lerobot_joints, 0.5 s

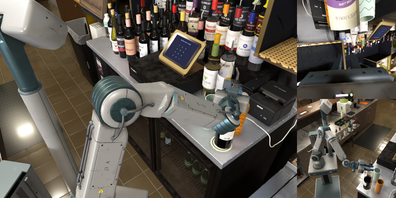R joints -72 21 -37 109 -57 -50 -128, 458 513 299, 25 95 -18, -97 25 0, 27. Torso joints 559. Camera 294 -211 839, -18 75 -64, 98 19 -5
{"j1.pos": -71.8, "j2.pos": 20.9, "j3.pos": -37.1, "j4.pos": 109.3, "j5.pos": -56.7, "j6.pos": -49.9, "j7.pos": -128.1, "grip.pos": 25, "t1.pos": 558.6}

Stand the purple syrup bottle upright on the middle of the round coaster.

{"j1.pos": -71.7, "j2.pos": 21.1, "j3.pos": -37.1, "j4.pos": 109.5, "j5.pos": -56.4, "j6.pos": -50.1, "j7.pos": -128.6, "grip.pos": 16, "t1.pos": 558.9}
